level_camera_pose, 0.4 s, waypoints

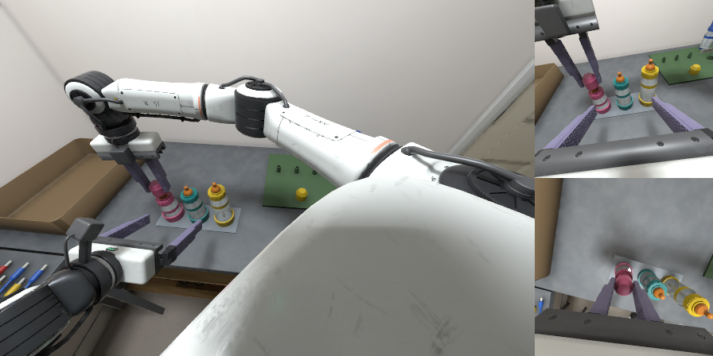R -316 382 341, 0 100 0, 100 0 4, 39. L -240 395 230, 10 57 81, 99 0 -12, 128. Base. Head -47 45. Camera 529, 0 71 70, 100 0 0
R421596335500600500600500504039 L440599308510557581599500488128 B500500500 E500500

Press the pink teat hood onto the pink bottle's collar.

R421602335500600500600500504030 E501500
